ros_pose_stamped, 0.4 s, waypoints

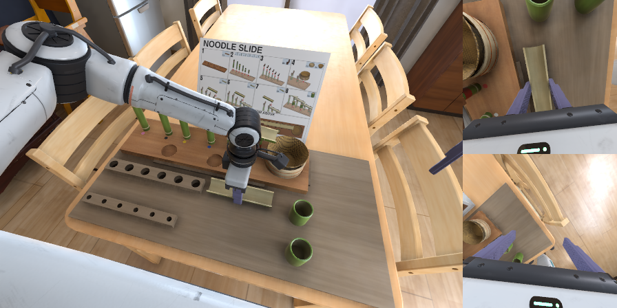R 389 -343 971, 0 0 -100, -72 -70 0, 128. L 423 63 741, 0 0 -100, -100 2 0, 46. Base. Head 14 52. Camera 143 18 1279, 60 15 -79, 24 -97 0
right_pose: {position: {x: 0.3888, y: -0.3426, z: 0.9715}, orientation: {x: 0.922, y: -0.388, z: 0.001, w: 0.000}}
right_gripper: {position: 0.1280}
left_pose: {position: {x: 0.4232, y: 0.0629, z: 0.7411}, orientation: {x: -0.701, y: 0.713, z: 0.000, w: 0.000}}
left_gripper: {position: 0.0464}
base: {forward: 0.0000, left: 0.0000, turn_left: 0.000}
head: {pan: 0.246, tilt: 0.907}

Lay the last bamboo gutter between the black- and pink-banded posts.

right_pose: {position: {x: 0.3886, y: -0.3424, z: 0.9717}, orientation: {x: 0.922, y: -0.387, z: -0.001, w: 0.002}}
left_pose: {position: {x: 0.4270, y: 0.0794, z: 0.7787}, orientation: {x: -0.701, y: 0.713, z: 0.000, w: 0.000}}
left_gripper: {position: 0.0364}
base: {forward: -0.0002, left: 0.0000, turn_left: 0.000}
head: {pan: 0.247, tilt: 0.905}
